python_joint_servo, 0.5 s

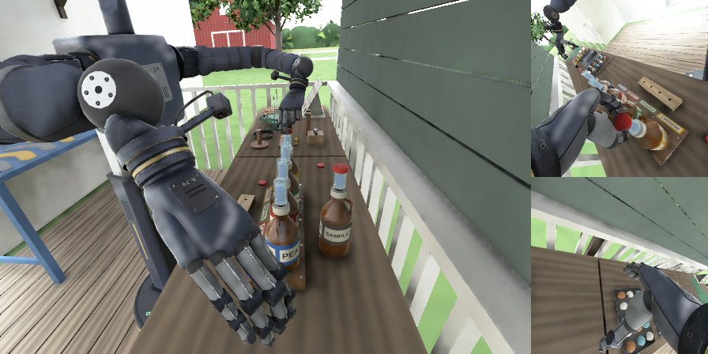R joints 91 65 -90 85 66 -62 44, 631 -440 347, 0 0 -100, 95 -30 0, 96, tips 15 -26 115, 21 120 115, 4 120 116, -13 121 113, -28 116 93. L joints 88 61 -94 100 124 -65 -64, 474 214 305, -3 -4 -100, 6 100 -4, 30, tips 14 -24 124, 23 -68 125, 6 -69 126, -10 -43 56, -22 -42 51. Torso joints 784. Base. Camera 753 -597 583, -37 80 -48, 92 39 -6
right.servo_j([1.593, 1.130, -1.579, 1.492, 1.147, -1.088, 0.775])
right.gripper.move(0.096)
right.move_thumb(0.015, -0.026, 0.115)
right.move_index(0.021, 0.120, 0.115)
right.move_middle(0.004, 0.120, 0.116)
right.move_ring(-0.013, 0.121, 0.113)
right.move_little(-0.028, 0.116, 0.093)
left.servo_j([1.538, 1.061, -1.646, 1.742, 2.156, -1.129, -1.116])
left.gripper.move(0.030)
left.move_thumb(0.014, -0.024, 0.124)
left.move_index(0.023, -0.068, 0.125)
left.move_middle(0.006, -0.069, 0.126)
left.move_ring(-0.010, -0.043, 0.056)
left.move_little(-0.022, -0.042, 0.051)
torso.move(0.784)
base.move(0.000, 0.000, 0.000)

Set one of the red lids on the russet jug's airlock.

right.move_little(-0.028, 0.117, 0.093)
left.gripper.move(0.042)
left.move_thumb(0.013, -0.017, 0.124)
left.move_index(0.024, -0.075, 0.126)
left.move_middle(0.006, -0.076, 0.126)
left.move_ring(-0.011, -0.042, 0.056)
